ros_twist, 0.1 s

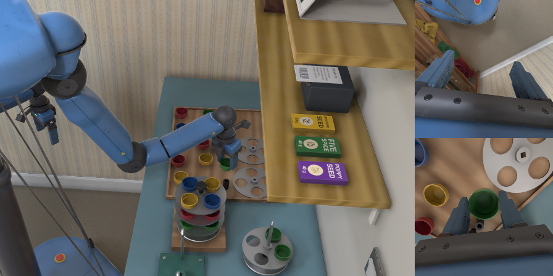R 556 -372 939, 17 1 -99, 8 -100 0, 49. L 181 207 906, 1 0 -100, 0 100 0, 94. Base. Camera -373 -1149 2085, 55 52 -65, 71 -70 5

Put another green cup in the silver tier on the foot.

right_twist: {linear: {x: -0.102, y: -0.223, z: 0.008}, angular: {x: -0.02, y: 0.00, z: -0.58}}
right_gripper: {position: 0.042}
left_twist: {linear: {x: 0.000, y: 0.000, z: 0.000}, angular: {x: 0.00, y: 0.00, z: 0.00}}
left_gripper: {position: 0.094}
cmd_vel: {linear: {x: 0.000, y: 0.000}, angular: {z: 0.00}}
